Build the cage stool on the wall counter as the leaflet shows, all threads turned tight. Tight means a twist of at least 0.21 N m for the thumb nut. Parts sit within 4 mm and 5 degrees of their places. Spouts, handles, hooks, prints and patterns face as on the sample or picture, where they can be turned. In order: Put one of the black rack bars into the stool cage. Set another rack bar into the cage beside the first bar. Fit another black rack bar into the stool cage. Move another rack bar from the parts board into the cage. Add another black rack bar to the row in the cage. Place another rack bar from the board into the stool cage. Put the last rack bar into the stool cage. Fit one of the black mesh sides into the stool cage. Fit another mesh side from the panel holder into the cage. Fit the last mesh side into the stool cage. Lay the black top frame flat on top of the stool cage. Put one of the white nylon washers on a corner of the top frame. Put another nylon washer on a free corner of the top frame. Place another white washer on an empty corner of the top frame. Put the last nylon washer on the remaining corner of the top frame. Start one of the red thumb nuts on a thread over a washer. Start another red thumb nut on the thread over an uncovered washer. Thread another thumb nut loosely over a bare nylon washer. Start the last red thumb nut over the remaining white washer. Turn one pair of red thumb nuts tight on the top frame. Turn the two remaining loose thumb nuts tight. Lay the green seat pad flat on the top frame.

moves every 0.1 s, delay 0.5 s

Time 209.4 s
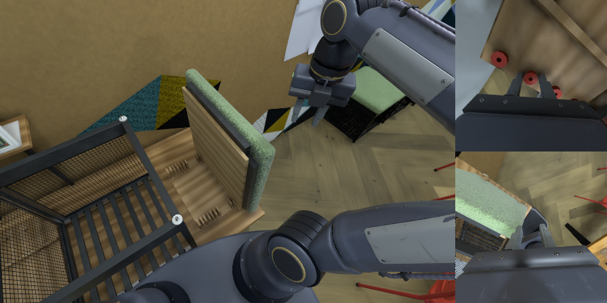C554 R546591340499600503595502469036e579538267 L347716206500600500544500590036e365585230

L501499500500500500495
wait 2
L501487500
L501474502
L501460505
L501453509
L501448513e522459522
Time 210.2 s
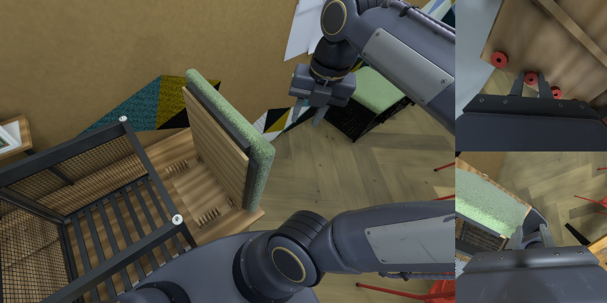C554 R546591340499600503595502469036e579538267 L347716207500600500544500590029e365585230

L502449516500500500500e525461523
L502448518e528462521
L501447519
L501449519
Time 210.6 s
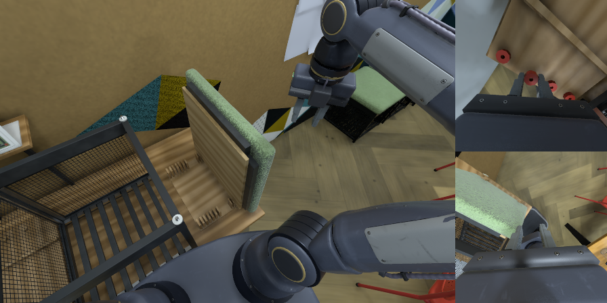C554 R546591340499600503595502469036e579538267 L347707208500600500544500590029e368577233

L502450518
L502449518
L501448519
L500448519
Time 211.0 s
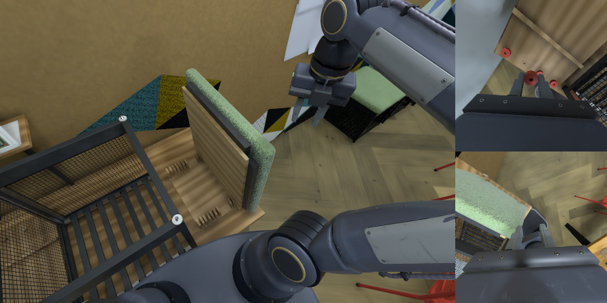C554 R546591340499600503595502469036e579538267 L348684214499600500544500590029e379559242

L501449519
L501448520500499500500
L501449520500497500500
L502450521500496500500
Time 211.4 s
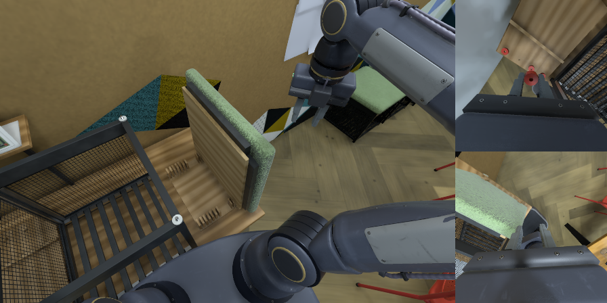C554 R546591340499600503595502469036e579538267 L348662222500600500544500590029e395545245

L503451524500494499500
L505455529500493499500
L508458535500493500500
L513465540500493500500
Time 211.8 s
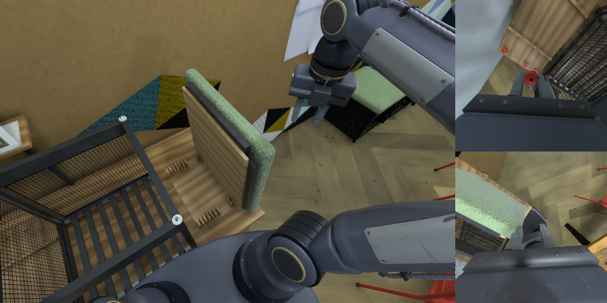C554 R546591340499600503595502469036e578538267 L349640231500600500543500590029e411535237

L516470544500492500500
L519480546500493500500
L519487545501493500500
L514493530
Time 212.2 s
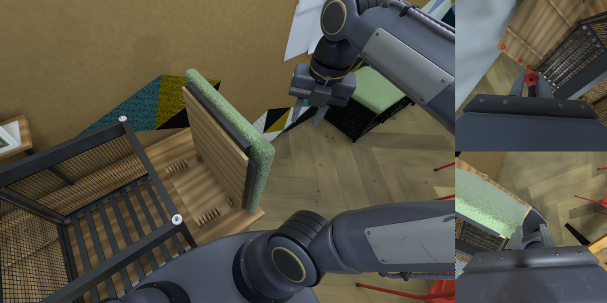C554 R546591340499600503595502469036e578538267 L350620241500600500536500593029e420533221

hold
hold
hold
hold
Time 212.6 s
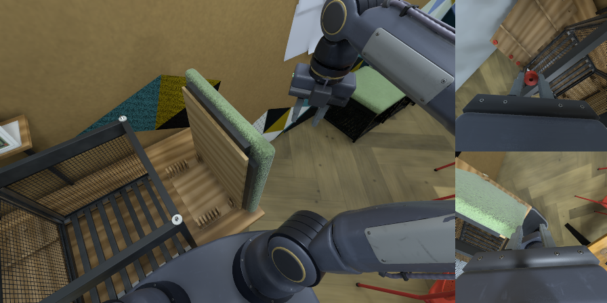C554 R546591340499600503595502469036e578538267 L356607259499600499525501597029e421534217

hold
L510499520500497500500
L520499541500494500500
L524501550499492500500
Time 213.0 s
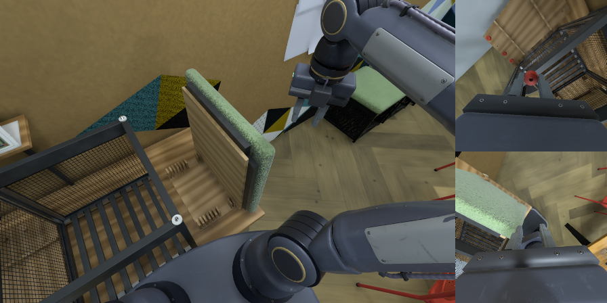C554 R546591340499600503595502469036e578538267 L360606266500600500522500598029e420533218

L524502550500492500500
L524502549501493500500
L525501549501493500500
L525501548500492500500
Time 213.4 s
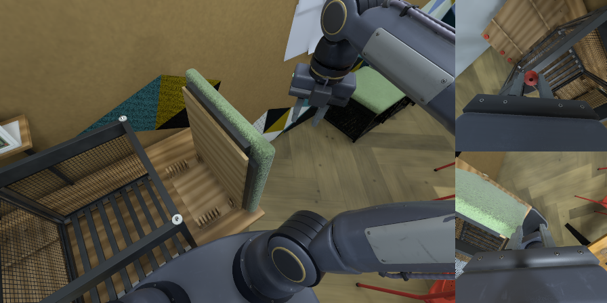C554 R546591340499600503595502469036e578538267 L362605272500600500519500598029e420533219

L525502549500492500500
L525502549501493499500
L524502548501493500500
L524502548501493500500e507503540
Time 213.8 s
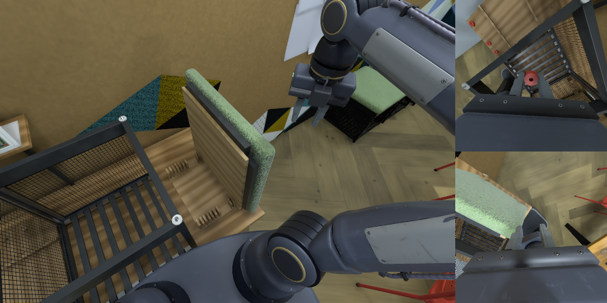C554 R546591340499600503595502469036e578538267 L373606293500600500507500600029e417533229

L523502547501493500500
L524501549501492500500
L524501548500492500500
L525502548500493500500
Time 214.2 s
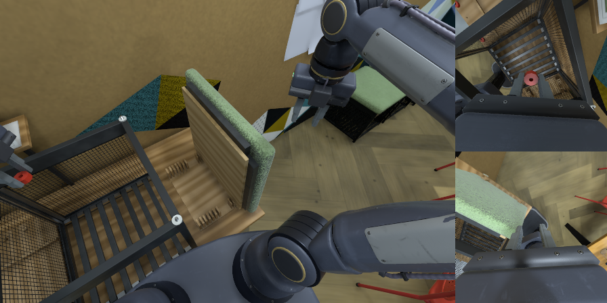C554 R546591340499600503595502469036e578538266 L383607314500600500496500600029e417533243

L524502548501493500500
L524502548501493500500
L523503546501493500500
L521505542500494500500
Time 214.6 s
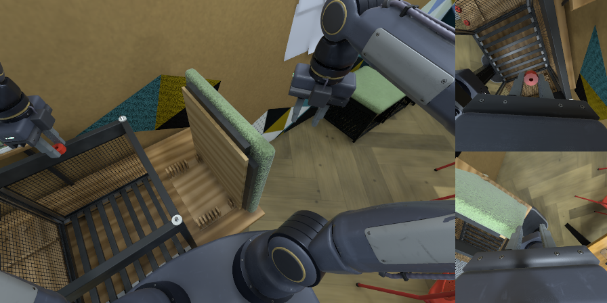C554 R546591340499600503595502469036e578538266 L394608335500600500485500599029e420535260

L517507535500495500500
L512507527501497500500
L509506520501498500500
L504504510
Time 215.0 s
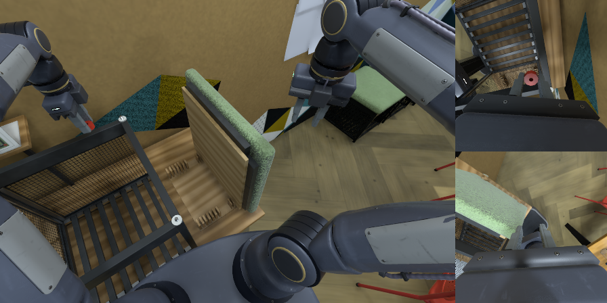C554 R546591340499600503595502469036e578538266 L404609356500600500474500597029e425541279

L501504502
L500503499
L500502499
hold
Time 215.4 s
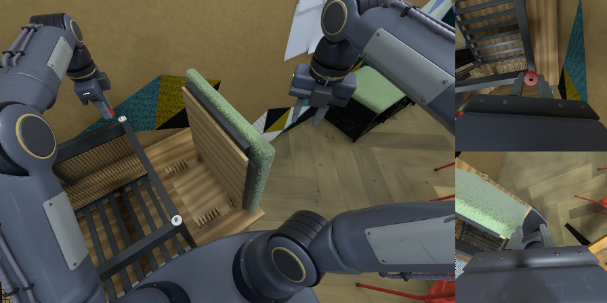C554 R546591339499600503595502469036e578538266 L411612370500600500468500595029e429551293

L499500498
hold
hold
hold
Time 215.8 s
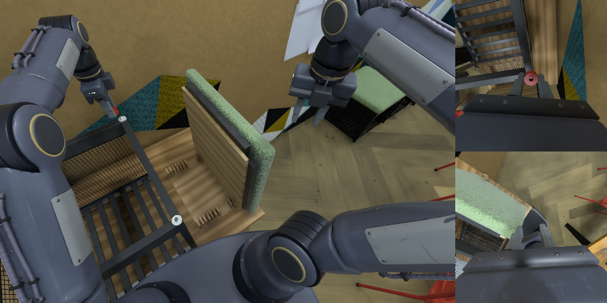C554 R546591339499600503595502469036e578538266 L412614372500600500468500595029e429554296

hold
hold
L499499498
hold
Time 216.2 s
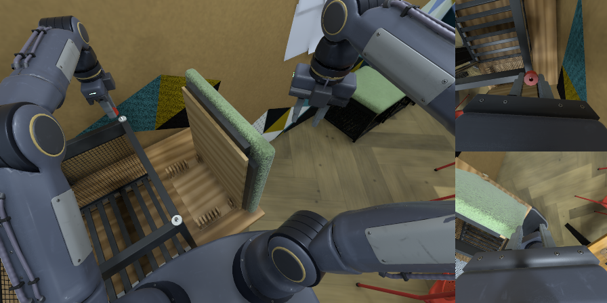C554 R546591339499600503595502469036e578538266 L412614372500600500468500595029e429554296

hold
L500500498
hold
L501499499
L503500500
L505501500
L506502500
L505502500
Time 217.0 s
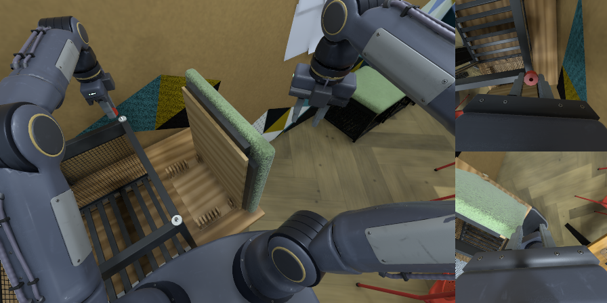C554 R546591339499600503595502469036e578538266 L412615372500600500468500595029e429553295

L504502500
L504503500
L503504500
L501504500
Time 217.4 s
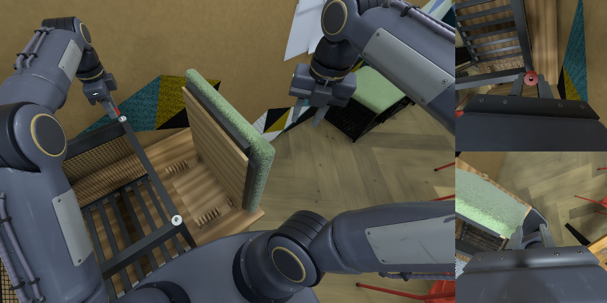C554 R546591339499600503595502469036e578538266 L413615372500600500468500595029e430553296

L499505499
L499505498
L500505498
L500503499
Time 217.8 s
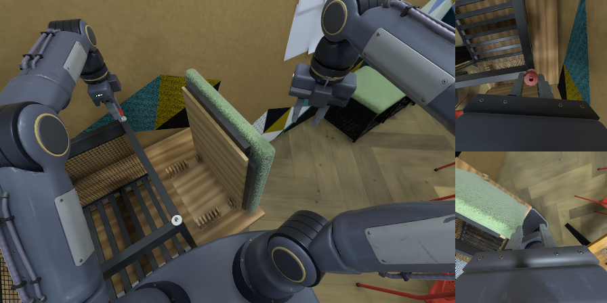C554 R546591339499600503595502469036e578538266 L415617373500600500468500595029e431554296

hold
L500500498
hold
hold
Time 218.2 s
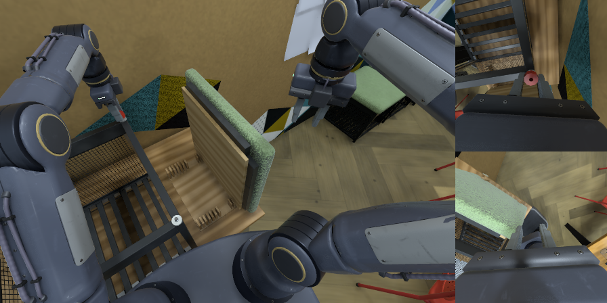C554 R546591339499600503595502469036e578538266 L415619373500600500468500595029e431554296

L500500498500523500500
L500500498500546500500
L500500498500556500500
L500500498500557500500
L500499498500557500500
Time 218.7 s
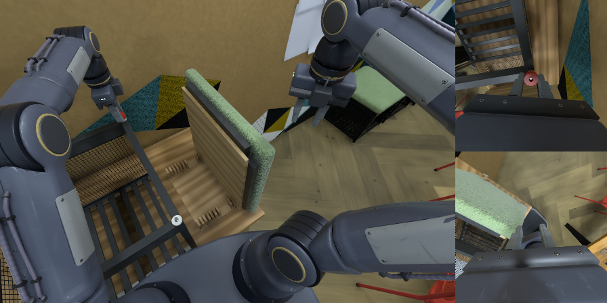C554 R546591339499600503595502469036e578538266 L415620373500600500468500595028e431554296

L500499498499557500500
L500499498499558500500
L500499498500557500500
L499499497500557500500
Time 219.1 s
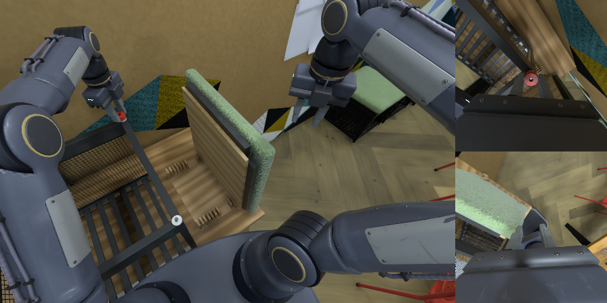C554 R546591339499600503595502469036e578538266 L415620373499600500530500595028e428554296

L499499497499556500500
L499499497499556500500
L499499498500557500500
L499499498500558500500
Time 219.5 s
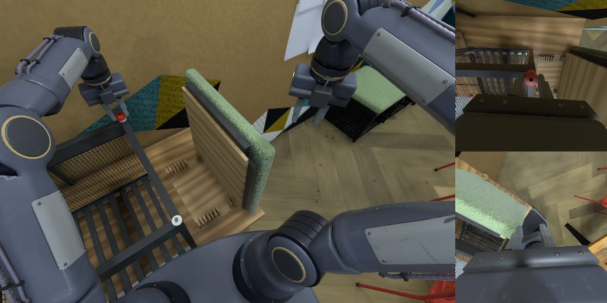C554 R546591339499600503595502469036e578538266 L415620373500600500591500542028e424555295

L499499498500556500500
L499499498500557500500
L499499498500557500500
L499499498500557500500
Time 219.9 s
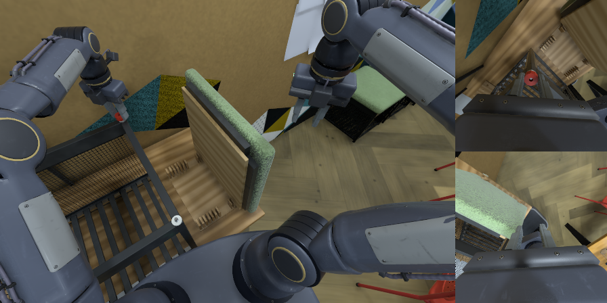C554 R546591339499600503595502469036e578538266 L415620373500600500592500460028e420556295

L499499498500557500500
L499499498500556500500
L500499498500553500500
L500499498500532500500
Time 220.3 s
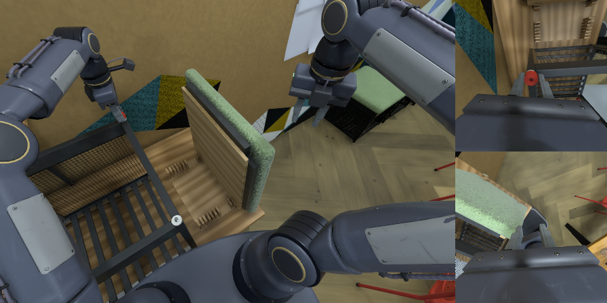C554 R546591339499600503595502469036e578538266 L415620373500600500533500405028e417557295

L500499498500512500500
hold
hold
L500498498500499500510
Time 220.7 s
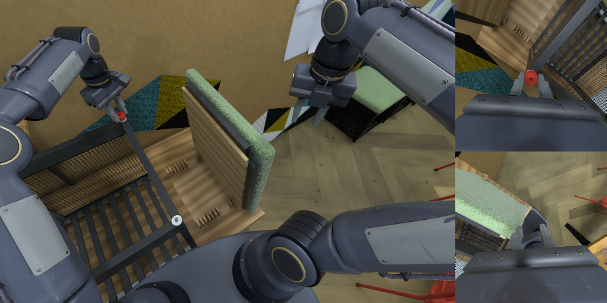C554 R546591339499600503595502469036e578538266 L415620373500600500451500413028e413559295

L500498498500499500509
L500497498
L500495498
L500486498
L502477496501498500500
L509475486501493500500
L516477475500487500500
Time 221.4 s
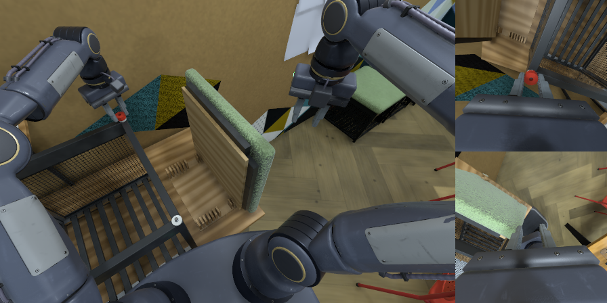C554 R546591339499600503595502469036e578538266 L415620373500600500435500424027e412560295

L522485467500484500500
L524493464500484500500
L520497469500489500500
L513498479
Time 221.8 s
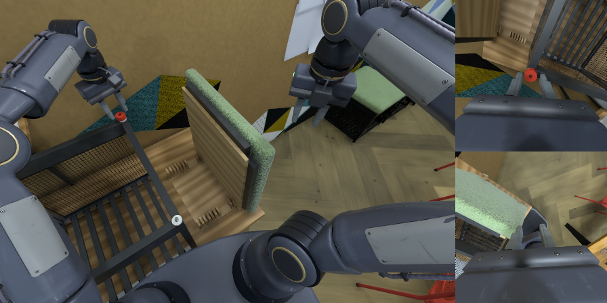C554 R546591339499600503595502469036e578538266 L416615373500600500436500423036e413559294

L507499488
hold
hold
hold
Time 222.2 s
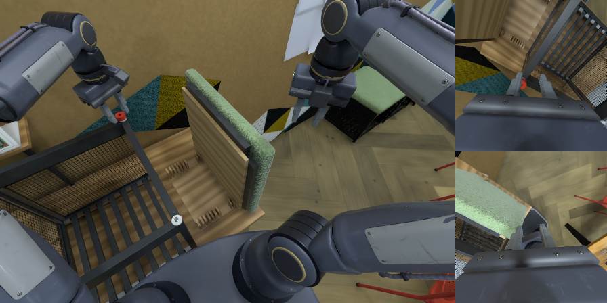C554 R546591339499600503595502469036e578538266 L424608360500600501454500411036e414548282

B500500505
B501502519
B502504537
B502505551
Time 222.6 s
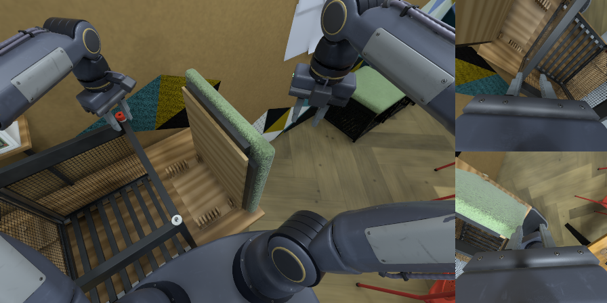C554 R546591340499600503595502469036e578538266 L427608355499600501457500410036e414545277

B502505556
B502505552
B501504539
B500502522
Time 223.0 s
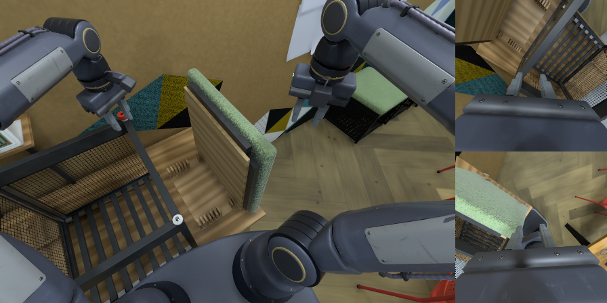C554 R546591340499600503595502469036e578538266 L427608355499600500457500410036e413545278

L501499499500499500500
hold
L501500499500500500500
hold
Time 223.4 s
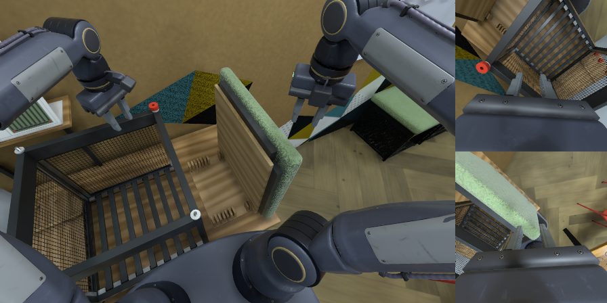C554 R546591340499600503595502469036e579538266 L428608355500600500457500410036e414545277

hold
hold
L492499489500499500500
L483499479500496500500
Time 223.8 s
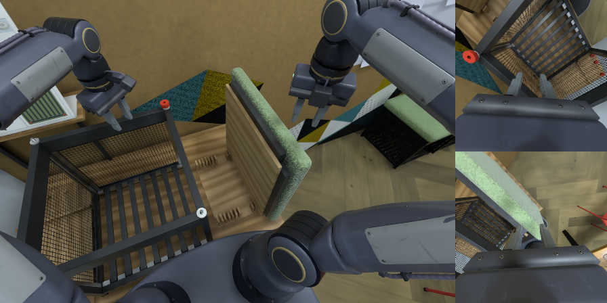C554 R546591339499600503595502469036e578538266 L428608355500600500458500409036e414545278

L472498469500491500500
L464497464500487500500
L460497461500484500500
L459497461500482500500
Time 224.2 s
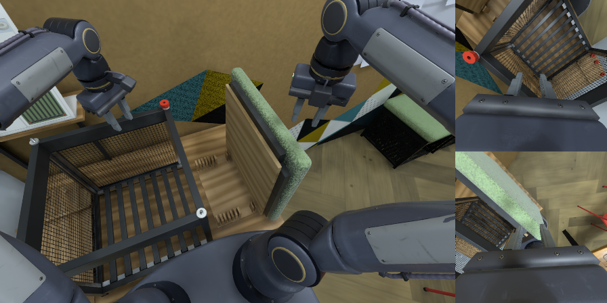C554 R546591340499600503595502469036e578538266 L428608355500600500458500409036e414545278

L459497462500481500500
L459497462500481500500
L459497461500481500500
L459497461500481500500
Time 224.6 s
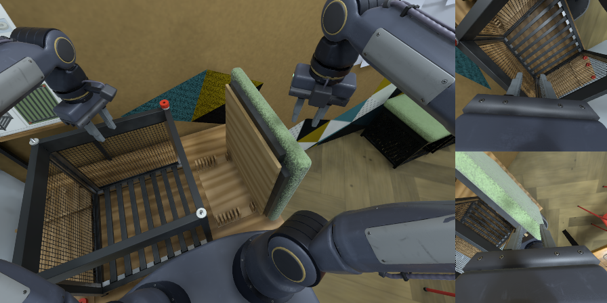C554 R546591339499600503595502469036e578538266 L417608344500600500469500405036e410540266

L460498461500481500500
L461500461499481500500
L461504460499481500500
L464510461500482500500
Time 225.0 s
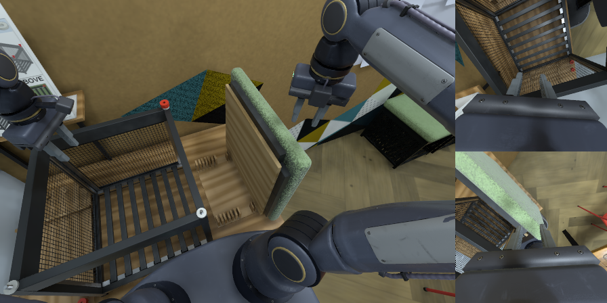C554 R546591340499600503595502469036e578538266 L399607328500600501496501400036e409537250

L467518459500481500500
L473524460500481500500
L478532461500481500500
L483537464499481500500
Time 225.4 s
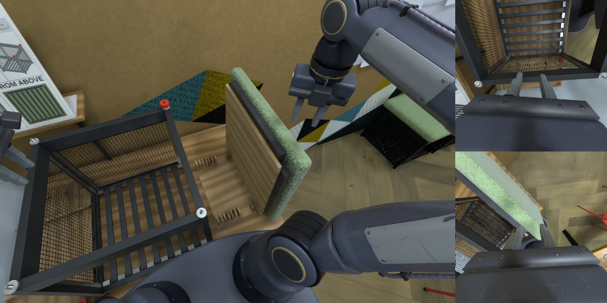C554 R546591340499600503595502469036e578538267 L381606312500600501524501403036e410535240

L489542467499481500500
L494545470500482501500
L498547473500482501500
L500549474500481500500
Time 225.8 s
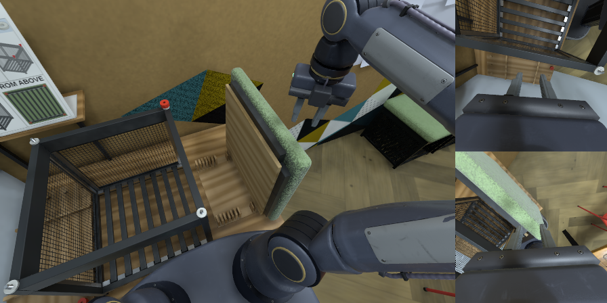C554 R546591340499600503595502469036e578538267 L367613295500600501550501414036e412534234

L501549475500481500500
L501550474500481500500
L501549474500481500500
L501549474500481500500
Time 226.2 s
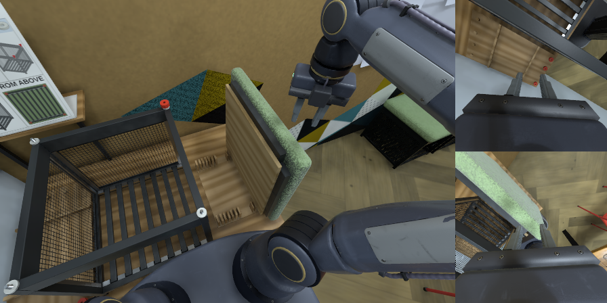C554 R546591340499600503595502469036e578538267 L362631281500600501572500431036e411535233

L501548475500481501500
L501549475500481501500
L501549475500481500500
L500549474500481500500
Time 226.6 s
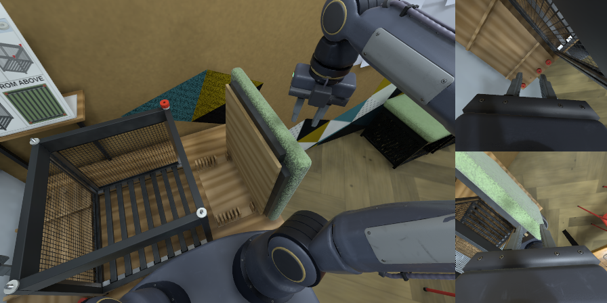C554 R546591340499600503595502469036e578538267 L362653270500600501588500453036e405538238

L500547475500482500500
L501547476500482500500
L501539483500486500500
L501533488500490500500
